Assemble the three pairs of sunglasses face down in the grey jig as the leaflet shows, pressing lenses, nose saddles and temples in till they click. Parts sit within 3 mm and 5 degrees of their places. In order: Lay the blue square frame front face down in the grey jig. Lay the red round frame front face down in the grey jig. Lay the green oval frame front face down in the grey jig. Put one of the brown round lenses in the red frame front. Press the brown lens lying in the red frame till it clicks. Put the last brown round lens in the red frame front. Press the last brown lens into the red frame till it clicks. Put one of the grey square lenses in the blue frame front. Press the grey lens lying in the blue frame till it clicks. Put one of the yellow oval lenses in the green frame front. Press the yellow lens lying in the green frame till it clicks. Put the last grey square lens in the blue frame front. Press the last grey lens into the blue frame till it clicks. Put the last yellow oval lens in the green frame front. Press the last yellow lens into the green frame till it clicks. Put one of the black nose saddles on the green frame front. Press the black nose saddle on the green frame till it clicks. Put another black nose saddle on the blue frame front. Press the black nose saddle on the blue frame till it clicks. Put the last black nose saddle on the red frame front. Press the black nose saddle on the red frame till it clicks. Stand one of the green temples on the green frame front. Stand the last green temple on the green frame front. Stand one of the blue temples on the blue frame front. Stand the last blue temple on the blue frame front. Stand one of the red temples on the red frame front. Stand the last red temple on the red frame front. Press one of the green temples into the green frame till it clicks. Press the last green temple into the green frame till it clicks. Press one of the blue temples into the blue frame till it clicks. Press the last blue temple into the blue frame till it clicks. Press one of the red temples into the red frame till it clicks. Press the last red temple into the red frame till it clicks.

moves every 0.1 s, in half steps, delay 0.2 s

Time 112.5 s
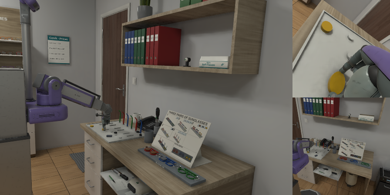C509 R412650734500600500471500596020t515519622i515576623m507531573r492529566l483531557e410589690

R523474474500498500500
R544482447500496500500m500501498r500501498
R563484420500496500500
R571486399500494502500
R570488395500494502500
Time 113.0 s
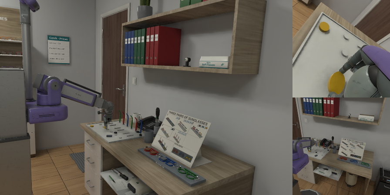C509 R420644725500600500469500595021t515519622i515576623m507532570r492529564l483531556e416584682

R570492393500494500500
R570494393498494500500
R569494393498494500500
R569494391498494500500
R569494391498492500500
